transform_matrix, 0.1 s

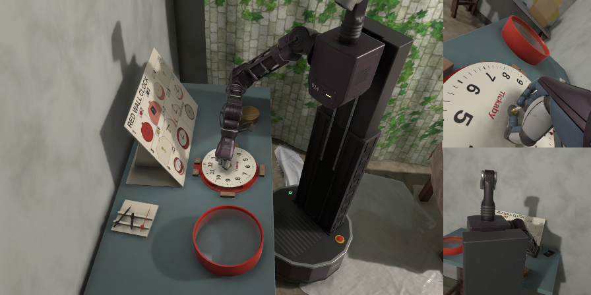R 456 -93 23, 1 0 -100, 77 64 0, 12, tips 14 22 91, 14 57 92, 5 37 61, -8 34 54, -19 34 48. Base. Camera 1041 651 1092, -42 -56 -72, -81 59 1
matrix: -0.636 0.772 0.007 0.456 0.772 0.636 -0.004 -0.093 -0.008 0.003 -1.000 0.023; gripper: 0.012; thumb: 0.014 0.022 0.091; index: 0.014 0.057 0.092; middle: 0.005 0.037 0.061; ring: -0.008 0.034 0.054; little: -0.019 0.034 0.048
base: 0.000 0.000 0.000

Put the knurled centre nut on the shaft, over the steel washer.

matrix: -0.636 0.772 0.007 0.456 0.772 0.636 -0.004 -0.093 -0.008 0.003 -1.000 0.025; index: 0.014 0.056 0.092; middle: 0.005 0.037 0.062; ring: -0.008 0.034 0.055; little: -0.017 0.033 0.050
